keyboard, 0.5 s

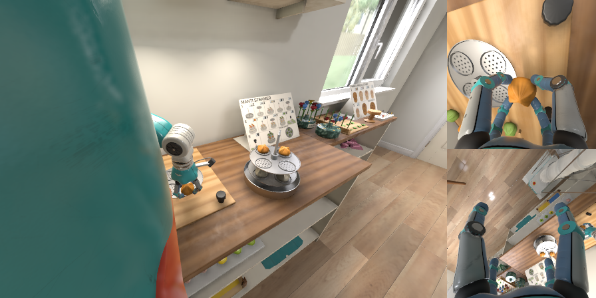R 328 -79 15, 0 100 0, -50 0 87, 126, tips 0 -73 123, 72 0 123, 0 72 123, -72 0 123. L -127 395 374, -6 98 16, 90 13 -43, 44, tips 0 29 123, 29 0 123, 0 -29 123, -30 0 123. Base. Head 60 32. Camera 471, 0 53 85, 100 0 0

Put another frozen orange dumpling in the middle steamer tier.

L> d90 r49 w45 x15
